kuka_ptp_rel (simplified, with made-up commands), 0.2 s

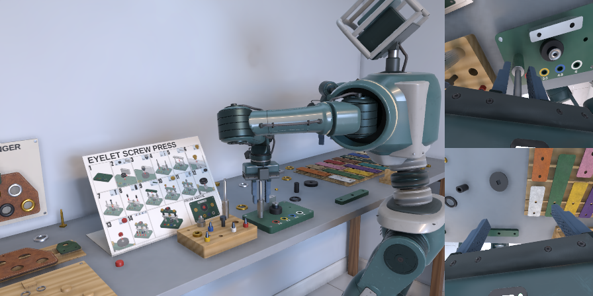R joints 88 80 -84 124 -88 94 -136, 352 -339 193, -1 -1 -100, 0 -100 1, 110. L joints 90 47 -108 121 -99 75 -150, 368 172 84, -1 1 -100, -70 -71 0, 30. Torso joints 428. Base. Camera -272 1241 540, 58 -78 -22, -81 -59 -3

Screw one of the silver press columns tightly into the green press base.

R: PTP_REL {A1 -0.22, A2 0.02, A3 -0.16, A4 0.00, A5 -0.23, A6 -0.29, A7 -0.03}
L: PTP_REL {A1 -1.36, A2 0.11, A3 1.30, A4 0.10, A5 -0.98, A6 0.90, A7 23.87}
L: GRIP(32.0)
SET_torso({t1 1.9})
